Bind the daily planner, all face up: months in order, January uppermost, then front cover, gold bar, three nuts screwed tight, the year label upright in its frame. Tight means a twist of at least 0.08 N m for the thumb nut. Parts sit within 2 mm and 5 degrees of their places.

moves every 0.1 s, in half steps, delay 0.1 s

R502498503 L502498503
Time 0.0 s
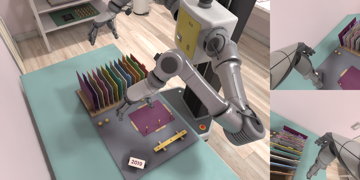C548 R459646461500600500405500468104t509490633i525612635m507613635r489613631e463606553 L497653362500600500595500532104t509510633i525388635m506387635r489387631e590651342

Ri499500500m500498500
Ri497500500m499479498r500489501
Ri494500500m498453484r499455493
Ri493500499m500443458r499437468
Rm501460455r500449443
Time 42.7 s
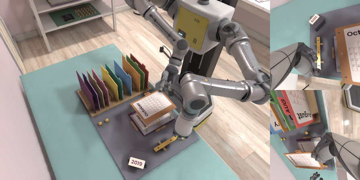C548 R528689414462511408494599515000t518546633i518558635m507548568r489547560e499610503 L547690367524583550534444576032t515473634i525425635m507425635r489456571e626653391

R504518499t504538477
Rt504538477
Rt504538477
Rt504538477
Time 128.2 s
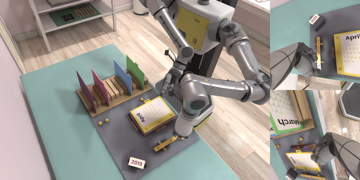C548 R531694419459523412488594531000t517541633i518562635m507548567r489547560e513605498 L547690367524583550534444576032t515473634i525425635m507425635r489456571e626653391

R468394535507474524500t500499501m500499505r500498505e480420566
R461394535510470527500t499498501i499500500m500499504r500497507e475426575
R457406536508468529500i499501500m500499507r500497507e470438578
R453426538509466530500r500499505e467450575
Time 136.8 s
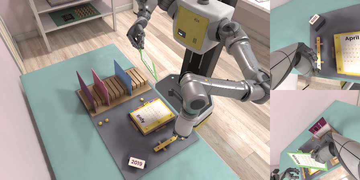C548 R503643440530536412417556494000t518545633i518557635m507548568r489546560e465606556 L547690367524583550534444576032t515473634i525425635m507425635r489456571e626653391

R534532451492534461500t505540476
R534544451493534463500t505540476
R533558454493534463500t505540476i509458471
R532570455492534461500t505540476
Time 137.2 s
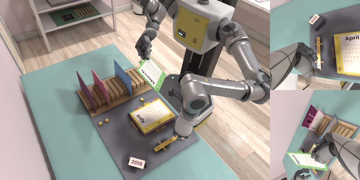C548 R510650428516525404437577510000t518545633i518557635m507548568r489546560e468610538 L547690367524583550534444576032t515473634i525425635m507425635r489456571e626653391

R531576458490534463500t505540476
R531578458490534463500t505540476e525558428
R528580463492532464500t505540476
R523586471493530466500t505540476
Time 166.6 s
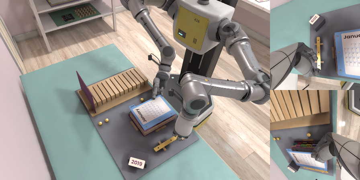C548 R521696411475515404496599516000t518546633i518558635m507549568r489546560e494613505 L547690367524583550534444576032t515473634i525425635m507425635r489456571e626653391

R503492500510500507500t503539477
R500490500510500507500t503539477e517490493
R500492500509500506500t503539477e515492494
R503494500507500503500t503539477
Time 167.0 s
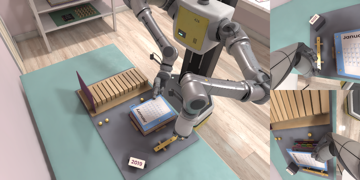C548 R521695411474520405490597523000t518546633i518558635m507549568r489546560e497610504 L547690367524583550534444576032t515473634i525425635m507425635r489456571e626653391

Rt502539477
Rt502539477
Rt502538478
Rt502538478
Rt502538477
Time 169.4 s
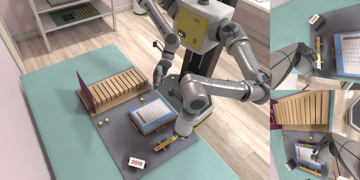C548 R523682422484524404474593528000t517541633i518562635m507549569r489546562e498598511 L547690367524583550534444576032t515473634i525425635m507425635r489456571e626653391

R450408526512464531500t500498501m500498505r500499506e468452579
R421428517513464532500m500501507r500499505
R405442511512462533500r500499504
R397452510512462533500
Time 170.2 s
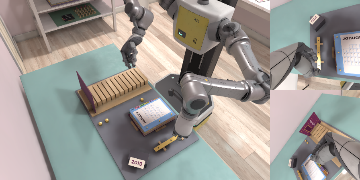C548 R489658429520544412423562514000t517539634i517562635m507547580r489544571e480589544 L547690367524583550534444576032t515473634i525425635m507425635r489456571e626653391

R372502520512462533500
R373504522512462533500
R375504521510462535500
R379504513510462535500
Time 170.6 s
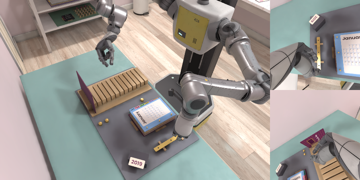C548 R462660434530558424409541495000t517539634i517562635m507547580r489544571e469599556 L547690367524583550534444576032t515473634i525425635m507425635r489456571e626653391

R387502500510462535500
R398500482512462533500
R413496464512462533500
R433504457510462535500
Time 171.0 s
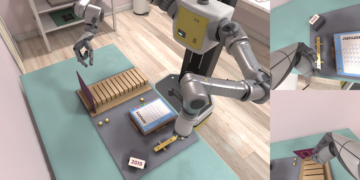C548 R438661433534573440406520471000t517539634i517562635m507547580r489544571e461613558 L547690367524583550534444576032t515473634i525425635m507425635r489456571e626653391

R457522460510464535500
R479532471508470529500
R497530482504480519500
R506518491501490512500
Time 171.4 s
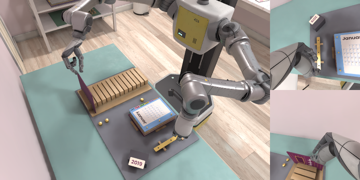C548 R429666426530584454414504450000t517539634i517562635m507547580r489544571e460624547 L547690367524583550534444576032t515473634i525425635m507425635r489456571e626653391

R506508498499496506500
hold
hold
R502498503500500500500
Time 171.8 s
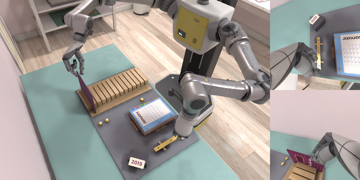C548 R430668425529585455415501447000t517539634i517562635m507547580r489544571e460626546 L547690367524583550534444576032t515473634i525425635m507425635r489456571e626653391

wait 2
R504502499
R508508494500498500500
R512516489
R512520486498498501500
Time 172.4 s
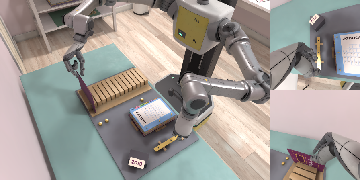C548 R431669424529585456415501447000t517539634i517562635m507547580r489544571e460626545 L547690367524583550534444576032t515473634i525425635m507425635r489456571e626653391

R513520488
R512518489
R508514494
R503508498
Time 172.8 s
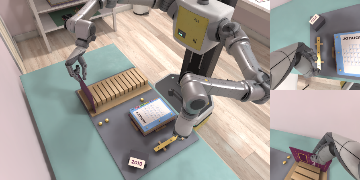C548 R433674421529585455416500446000t517539634i517562635m507547580r489544571e460628543 L547690367524583550534444576032t515473634i525425635m507425635r489456571e626653391

R503502500
hold
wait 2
Rt500503500i500498500
Rt501505500i501497500
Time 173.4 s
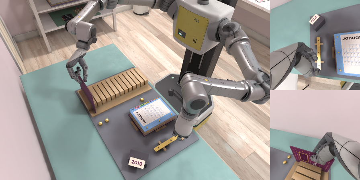C548 R433675420529585455416500446000t517539634i517562635m507547580r489544571e460629542 L547690367524583550534444576032t515473634i525425635m507425635r489456571e626653391

Ri501496500
Rt501505500i501496500
Rt500501500i499500500
Rt502517493i503484493m500500499r500500498
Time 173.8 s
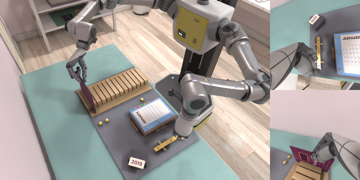C548 R433675420529585455416500446000t517543635i518560636m507547580r489544571e460629542 L547690367524583550534444576032t515473634i525425635m507425635r489456571e626653391

Rt504533483i506469483m500500497r500500497
Rt506542473i509460472m500500496r500500497
Rt506541475r500500497
Rt506541475i509460473m500500497r500500497
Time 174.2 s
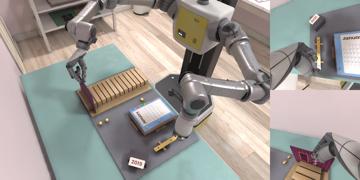C548 R433675420529585455416500446000t518546633i518558635m507547577r489544568e460629542 L547690367524583550534444576032t515473634i525425635m507425635r489456571e626653391

R501492504t505540475m500500497r500500497
R501484504t505540475m500500497r500500497
R501464504t505540475m500500497r500501497
R502438503t505540475m500500497r500501497e510476490
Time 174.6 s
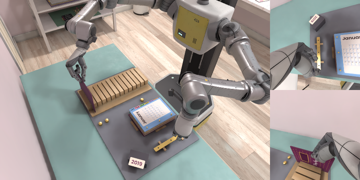C548 R433673420529585455416500446000t518546633i518558635m507547573r489544564e460628542 L547690367524583550534444576032t515473634i525425635m507425635r489456571e626653391

R502408503t505540475m500500497e515464487
R501384504t505540475m500500497r500501498e518462484
R502376503t505540475m500501497e523460481
R508380501499502496500t505540476r500501499
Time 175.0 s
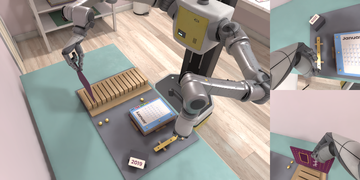C548 R433653420529585455416500446000t518546633i518558635m507547569r489545561e463620541 L547690367524583550534444576032t515473634i525425635m507425635r489456571e626653391

R523406501499510488500t505540476m500501499r500501499
R539446499495520479500t505540476
R553480499493526470500t505540476
R560502499493530466500t505540476
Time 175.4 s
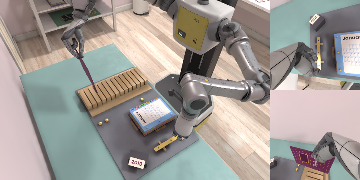C548 R439637419533580450411509455000t518546633i518558635m507548568r489546560e468611539 L547690367524583550534444576032t515473634i525425635m507425635r489456571e626653391

R565512498493532463500t505540476
R568514498493532463500t505540476
R570514499493532463500t505540476
R575516498492534461500t505540476
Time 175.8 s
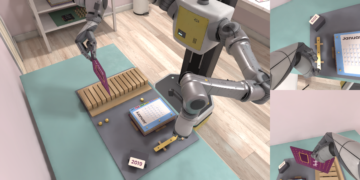C548 R454639417540567437408531475000t518546633i518558635m507548568r489546560e469607542 L547690367524583550534444576032t515473634i525425635m507425635r489456571e626653391

R578520496492534461500t505540476
R583522495492532461500t504540476e517478490
R584522497494532460500t504540476e521476485
R584524497495532462500t504540476e522480482
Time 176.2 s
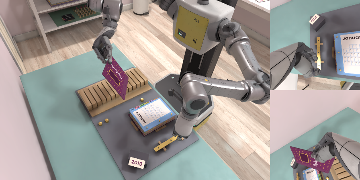C548 R471643415539551423417555494000t518546633i518558635m507548568r489546560e472601543 L547690367524583550534444576032t515473634i525425635m507425635r489456571e626653391

R583530495493534463500t504540476e521486478
R583540495492534461500t504540476e522488472
R578554496492532461500t504540476e524490465
R575566495492532461500t504540476
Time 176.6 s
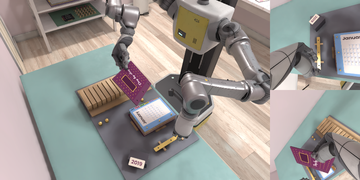C548 R488650413531536412436576509000t518546633i518558635m507548568r489546560e477596539 L547690367524583550534444576032t515473634i525425635m507425635r489456571e626653391

R575576495492532461500t504540476
R574580497495534462500t504540476
R568582498493532463500t504540476i509459472
R559586500494530465500t504539476
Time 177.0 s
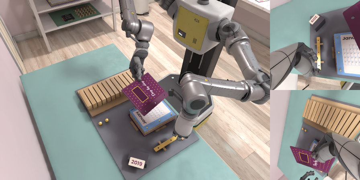C548 R503666411517524404463591516000t518546633i518558635m507548568r489546560e485593530 L547690367524583550534444576032t515473634i525425635m507425635r489456571e626653391

R547586501494528467500t504539476e567498432
R536586502495528469500t504539476e564508432
R528572502497522475500t504539476e536524447
R517550503497516482500t504539476e507532465
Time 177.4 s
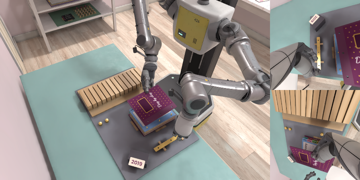C548 R512684410503517402488598517000t518546633i518558635m507548568r489546560e499592516 L547690367524583550534444576032t515473634i525425635m507425635r489456571e626653391

R508528504497510490500t504539476e496526481
R503512505t504539476e497514490
Rt504539476
Rt504539476
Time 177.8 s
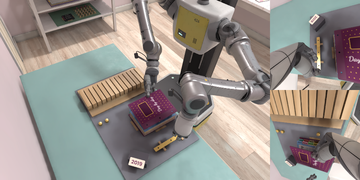C548 R513690409498516401495599516000t518546633i518558635m507548568r489546560e500596512 L547690367524583550534444576032t515473634i525425635m507425635r489456571e626653391

Rt504539476
R501498504t504539476
Rt504539476
Rt504539476
Rt504539476
Rt504539476
Rt504539476
R501500504t504539476
Rt504539476
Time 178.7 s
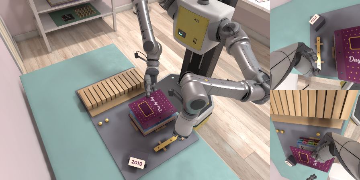C548 R513690409498516401495599516000t518546633i518558635m507548568r489546560e500596512 L547690367524583550534444576032t515473634i525425635m507425635r489456571e626653391

Rt504539476
R501498504t504539476
Rt504539476
R501500504t504539477
R501504504497500500500t504539477
R501508504496500501500t503539476
R499512506494500502500t503539476
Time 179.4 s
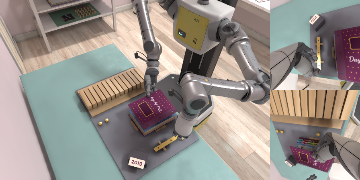C548 R513690410498516401495599516000t518546633i518558635m507548568r489546560e499596512 L547690367524583550534444576032t515473634i525425635m507425635r489456571e626653391

R501514504493500500500t503539476e478528496
R500514503493500500500t503539476
R500512503494500499500t503539476
R501508504t503539476
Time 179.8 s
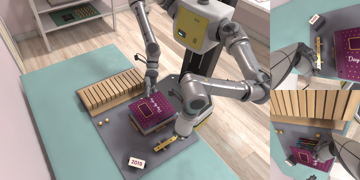C548 R513693410498511401495599512000t518546633i518558635m507548568r489546560e494602512 L547690367524583550534444576032t515473634i525425635m507425635r489456571e626653391

R501504504t503539476
R502504503498500501500t503539476
R502504503t503539476
R500504503t503539476
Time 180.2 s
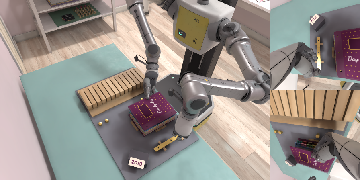C548 R513695410498510401495599510000t518546633i518558635m507548568r489546560e492605512 L547690367524583550534444576032t515473634i525425635m507425635r489456571e626653391

R497502502t503539476i509458471
R498500501501500502500t503539476
R501498504504500502500t503539476
R502496503505500504500t503539476
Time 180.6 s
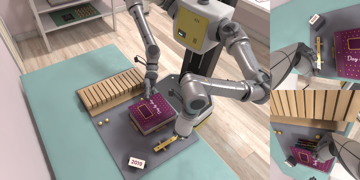C548 R513696410498510401494599511000t518546633i518558635m507548568r489546560e492605511 L547690367524583550534444576032t515473634i525425635m507425635r489456571e626653391

R504492502508500504500t503539476
R502492503509500506500t503539476
R501486502510500507500t503539476
R503488500510500507500t503539477e533482491
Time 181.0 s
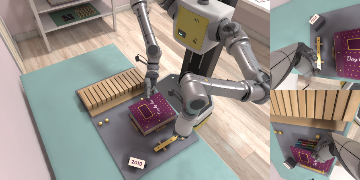C548 R513695410498516401491598516000t518546633i518558635m507548568r489546560e498600509 L547690367524583550534444576032t515473634i525425635m507425635r489456571e626653391

R502488499508500504500t503539477e510496497
R500494503504500502500t503539477e499504498
Rt503539477
Rt503539477
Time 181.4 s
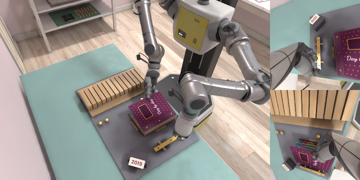C548 R513694409497521402488597522000t518546633i518558635m507548568r489546560e503597509 L547690367524583550534444576032t515473634i525425635m507425635r489456571e626653391

Rt503539477
Rt503539477
Rt503539477
Rt502530484i507467480
Rt500511496i502488495
Rt500500499i500501500
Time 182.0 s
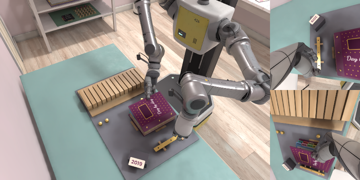C548 R513694409497521402488597522000t518546633i518558634m507548568r489546560e503597509 L547690367524583550534444576032t515473634i525425635m507425635r489456571e626653391

Rt500500499
Ri500501500
Rt500501500
Rt500499500i500501499
R501500509
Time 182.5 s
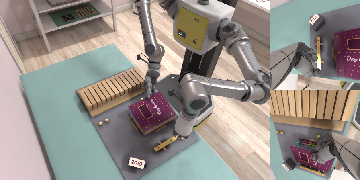C548 R513694409497521402488597522000t517544633i518561635m507548568r489546560e503597509 L547690367524583550534444576032t515473634i525425635m507425635r489456571e626653391

R502500516
R501498529
R502496540
R507480551
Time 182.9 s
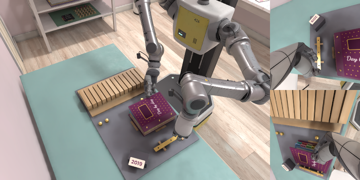C548 R513694413497521402488597521000t517543633i518562634m507548568r489546560e503596510 L547690367524583550534444576032t515473634i525425635m507425635r489456571e626653391

R514462561499500498500m500500501r500500501e495460538
R520442569500500497500t499497501i499500501m500500502r500498504
R523434570500500497500t499496501m500499507r500497507
R520444555m500499505r500497507
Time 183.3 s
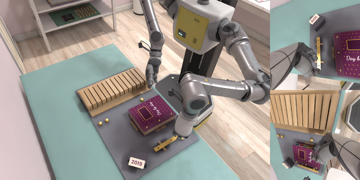C548 R516685426497521402489597521000t517541634i517562635m507548569r489545563e501587519 L547690367524583550534444576032t515473634i525425635m507425635r489456571e626653391

R513464535499498498500m500497505r500499506e505472531
R506482515m499498504r500500504
R502494506i500501500m499499504
hold
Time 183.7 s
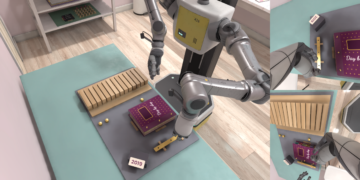C548 R519678432499521402490597521000t517539634i517562635m507545577r489543570e502580527 L547690367524583550534444576032t515473634i525425635m507425635r489456571e626653391

Rm500501502r500500501
hold
R497494507m500501502
R488486514499502498500e480504520
R475472523499502496500e456506541
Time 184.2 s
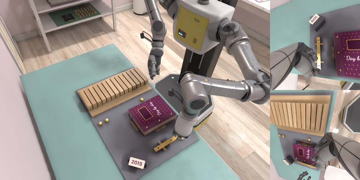C548 R519678432499521402489597521000t517539634i517563635m507546579r489543571e502580528 L547690367524583550534444576032t515473634i525425635m507425635r489456571e626653391

R461462535499502496500e439508563
R454452545499500496500e429512583
R450448553498500494500e423520599
R447446557497498492500e423526609
